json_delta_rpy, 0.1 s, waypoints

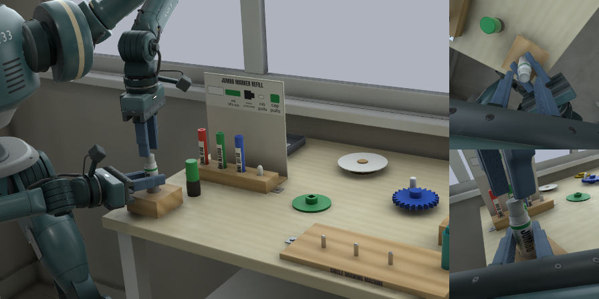R 346 252 827, 5 99 -9, 100 -5 1, 26. L 345 245 897, -1 -1 -100, 62 -79 0, 34. Base. Camera 1626 -399 1433, -78 51 -36, 56 82 -7

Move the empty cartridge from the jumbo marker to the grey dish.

{"right": {"position": {"x": 1.0, "y": -0.6, "z": 0.2}, "rotation": {"roll": -0.2, "pitch": -0.2, "yaw": 0.0}, "grip": 0.00}, "left": {"position": {"x": -0.7, "y": 0.8, "z": -20.6}, "rotation": {"roll": -0.2, "pitch": 0.0, "yaw": 0.2}}, "base": {"forward": 0.4, "left": -0.1, "turn_left": 0.0}}
